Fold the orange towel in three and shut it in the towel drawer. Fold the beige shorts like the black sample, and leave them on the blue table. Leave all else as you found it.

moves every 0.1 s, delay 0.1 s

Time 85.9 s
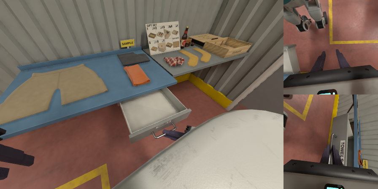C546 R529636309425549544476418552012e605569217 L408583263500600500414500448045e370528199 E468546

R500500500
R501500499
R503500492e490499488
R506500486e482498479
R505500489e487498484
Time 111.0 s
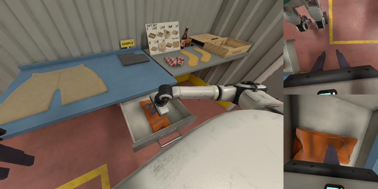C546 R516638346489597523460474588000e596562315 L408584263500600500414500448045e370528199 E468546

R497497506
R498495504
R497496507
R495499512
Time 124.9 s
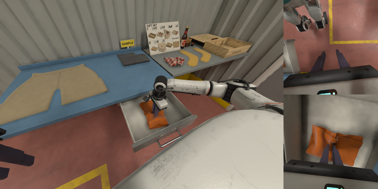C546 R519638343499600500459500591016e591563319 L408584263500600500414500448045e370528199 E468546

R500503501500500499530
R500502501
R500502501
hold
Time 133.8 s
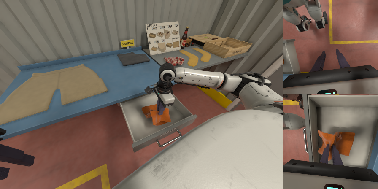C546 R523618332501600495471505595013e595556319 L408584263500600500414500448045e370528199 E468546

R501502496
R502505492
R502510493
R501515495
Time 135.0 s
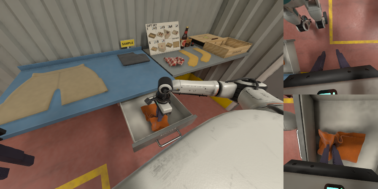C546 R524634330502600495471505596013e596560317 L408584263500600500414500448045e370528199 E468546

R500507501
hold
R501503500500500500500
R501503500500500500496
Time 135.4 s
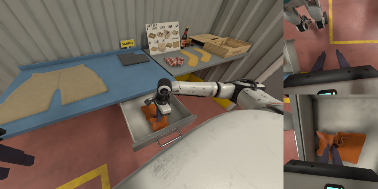C546 R523636331501600495471505595012e595562317 L408584263500600500414500448045e370528199 E468546

hold
R501503500500500500496
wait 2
R500502501500500500540
R499501502500500499540
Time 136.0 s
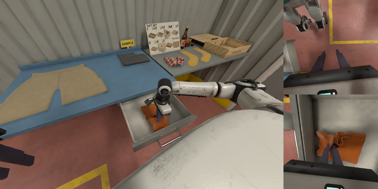C546 R523636331501600495471505595024e595561317 L408584263500600500414500448045e370528199 E468546

R498500505499500499521
R497500509
R496499510
R496497509
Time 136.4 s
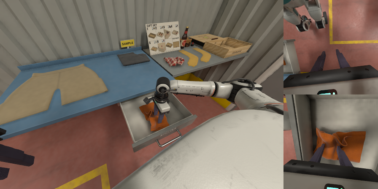C546 R522636333502600495471506595055e594562318 L408584263500600500414500448045e370528199 E468546

R497491506
R498485504
R499478503
R499474503
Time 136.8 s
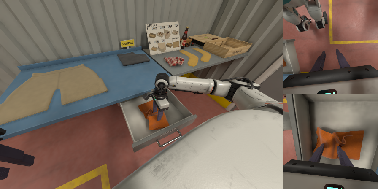C546 R521631336502600495471506595056e592562319 L408583263500600500414500448045e370528199 E468546

R497474507
R495477511
R494484513500500500500
R494491514
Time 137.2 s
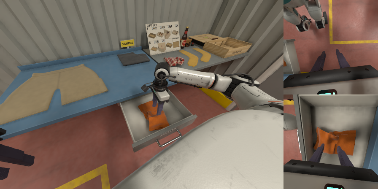C546 R519620339502600495471505595056e591559321 L408584263500600500414500448045e370528199 E468546

R496496509
hold
hold
R494505496501498501527
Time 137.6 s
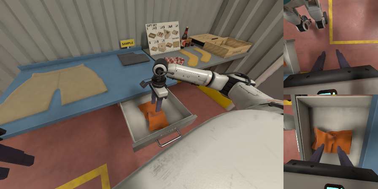C546 R518618342502600495471505595056e588559323 L408584263500600500414500448045e370528199 E468546

R489512491502495501500
R488519490503494501500
R490524492502495501500
R494526495501497500500
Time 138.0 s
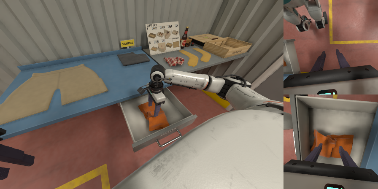C546 R514625339501600498464502593082e587562323 L408584263500600500414500448045e370528199 E468546

R498527498
R499524500
R500519500
R500514500
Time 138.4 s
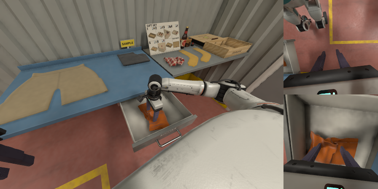C546 R513636338501600498463502593083e585566321 L408584263500600500414500448045e370528199 E468546

R500511500
R500507500
hold
hold
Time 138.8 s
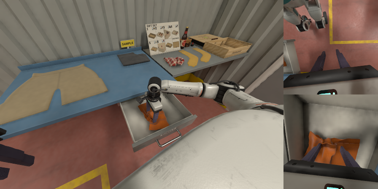C546 R513638338501600498463503593083e585567321 L408584263500600500414500448045e370528199 E468546

R500505500499500500500
R500504500497500499500
hold
R500504500500500500500
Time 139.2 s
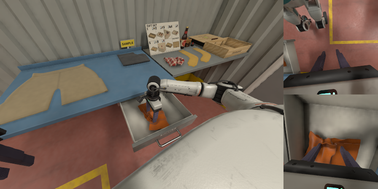C546 R513638338502600494463506593083e584567322 L408584263500600500414500448045e370528199 E468546

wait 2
R499504502501500500521
R498504505
R497503507
R498504506501500501500
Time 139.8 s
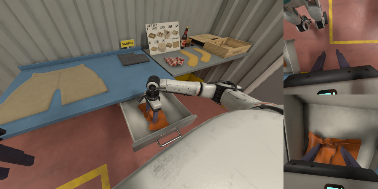C546 R512638340502600495462506593097e583567322 L408584263500600500414500448045e370528199 E468546

hold
R500503502
hold
hold
R499504504501500500525
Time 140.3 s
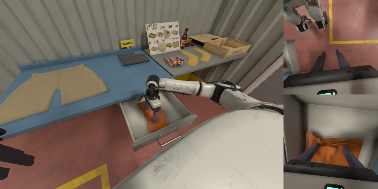C546 R512638341501600495462505592103e582567322 L408584263500600500414500448045e370528199 E468546

R499504506
R499503508502500500500
R499503508
R499504508
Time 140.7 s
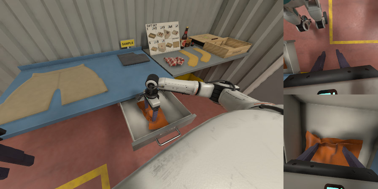C546 R511638343502600496462505592103e581568323 L408584263500600500414500448045e370528199 E468546

R499504507
hold
hold
hold
hold
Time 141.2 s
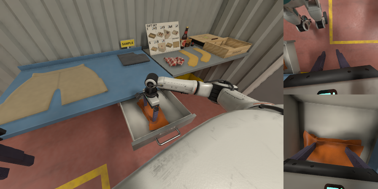C546 R510638345501600496462504593127e580568323 L408584263500600500414500448045e370528199 E468546

hold
R501496500501500501500
R502488500503500501500
R503479500503500501500
R504471499502500501500
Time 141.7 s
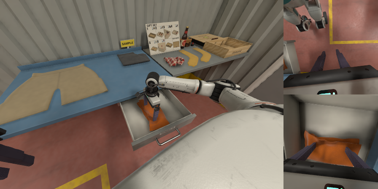C546 R511635345501600498462502593128e581567323 L408584263500600500414500448045e370528199 E468546

R507469495
R511469492501500500500
R514471486
R516475483
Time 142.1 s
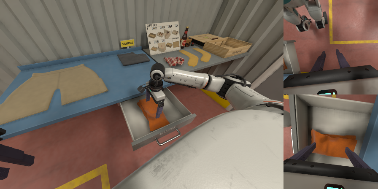C546 R515621342500600501462499593128e586561323 L408583263500600500414500448045e370528199 E468546

R510485488
hold
hold
hold
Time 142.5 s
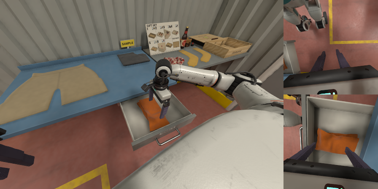C546 R518615338500600501462499593128e591557322 L408584263500600500414500448045e370528199 E468546

R490506496499498499492
R479512492498497499500
R475518491498498499500
R476523491498499499500
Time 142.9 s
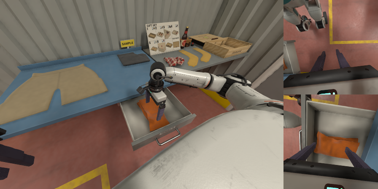C546 R512619336501600498460502592128e586560323 L408584263500600500414500448045e370528199 E468546

R482527492498500500500
R488529495498500500492
R495529497
R498526499499500500492
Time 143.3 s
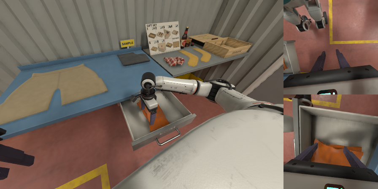C546 R505631333502600495459506591112e578567324 L408583263500600500414500448045e370528199 E468546

R500521500
R500515501500500500492
R500508500
R500503499500500500492
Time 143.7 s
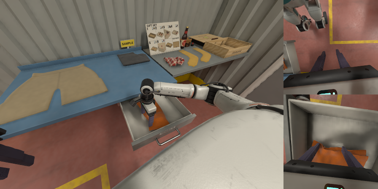C546 R505639333503600494460506591096e577570323 L408583263500600500414500448045e370528199 E468546

R501503499
R501503499500500500496
hold
hold
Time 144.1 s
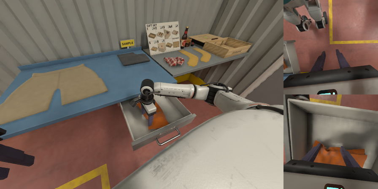C546 R505639333502600495459505591084e577570323 L408584263500600500414500448045e370528199 E468546

R500503500499500500521
R500503501
R499503502500500500500
R499503503
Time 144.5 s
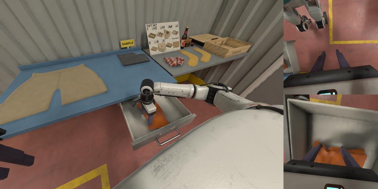C546 R505639334502600495459506591084e577570323 L408584263500600500414500448045e370528199 E468546

hold
hold
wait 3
R500502501500500500521
R500502502
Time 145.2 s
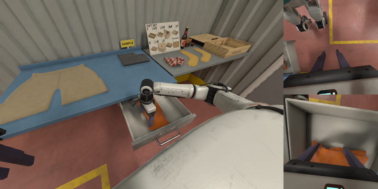C546 R504639334502600496459504591105e577570323 L408584263500600500414500448045e370528199 E468546

R499503503
hold
hold
R500502500
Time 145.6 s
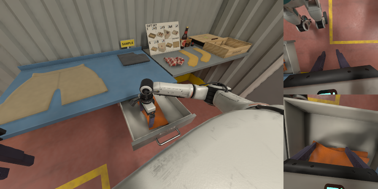C546 R504639336502600497460504591126e576570323 L408584263500600500414500448045e370528199 E468546

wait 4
R501494499500500501500
R501484499502500501500
R502474500502500501500
R505468500501500501500
